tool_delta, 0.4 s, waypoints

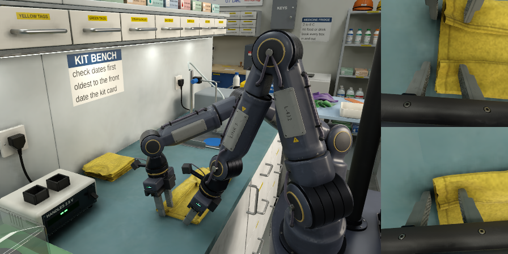R -76 551 783, 17 98 -4, 43 -3 90, 40. L 5 550 741, -41 88 24, 43 -4 90, 41. Base. Camera 567, 0 33 94, 100 -1 0

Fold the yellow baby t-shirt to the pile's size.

R500503503496500501493 L499503503498499499491 B500500500
